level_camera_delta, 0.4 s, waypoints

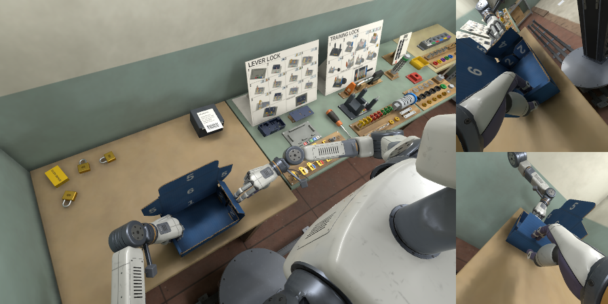R 179 866 355, -40 88 -25, -75 -48 -46, 37, tips 16 47 122, 21 98 126, 4 100 125, -9 38 59, -20 34 59. L -83 894 197, 0 100 1, -86 0 -52, 6, tips 16 -39 124, 22 -61 127, 6 -60 128, -9 -38 57, -21 -38 55. Base. Camera 934, 10 84 53, 99 -12 0

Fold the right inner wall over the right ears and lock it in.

R457506474499500501497t500500500i500500500m501496501r500500501l500503496 L500502500500500500494t501493498i500503499m500503499r500500500l500500501 B500500500
